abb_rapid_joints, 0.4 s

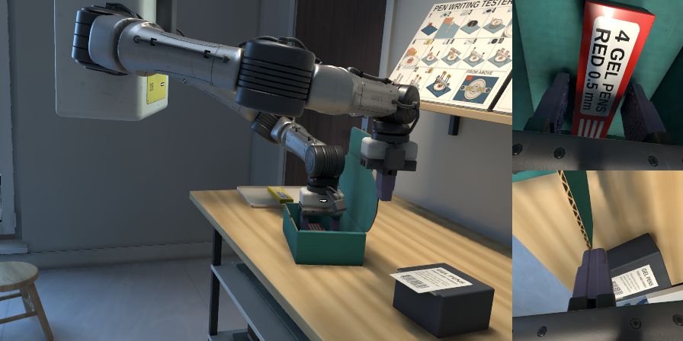R joints 82 39 -91 89 84 -84 -45, 576 -215 183, 0 0 -100, 100 10 0, 0. L joints 59 11 -86 84 60 -85 -11, 480 -26 31, 0 0 -100, -100 -9 0, 56. Torso joints 361. Base. Camera 336 -1218 422, -1 98 -21, 100 2 6
T_ROB_R: MoveAbsJ [82.2,39.0,-91.5,89.3,84.0,-83.6,-44.8], vmax, fine, tool0;
T_ROB_R: g_MoveTo 0.0;
T_ROB_L: MoveAbsJ [59.1,11.1,-86.0,84.3,60.0,-84.8,-11.1], vmax, fine, tool0;
T_ROB_L: g_MoveTo 56.1;
Set_torso [360.6];
Set_base [0.0,0.0,0.0];

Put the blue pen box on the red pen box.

T_ROB_R: MoveAbsJ [82.2,39.1,-91.5,89.6,84.0,-83.5,-44.6], vmax, fine, tool0;
T_ROB_R: g_MoveTo 0.3;
T_ROB_L: MoveAbsJ [64.8,16.8,-82.9,95.6,66.0,-91.7,-7.7], vmax, fine, tool0;
Set_base [-0.1,0.1,0.0];
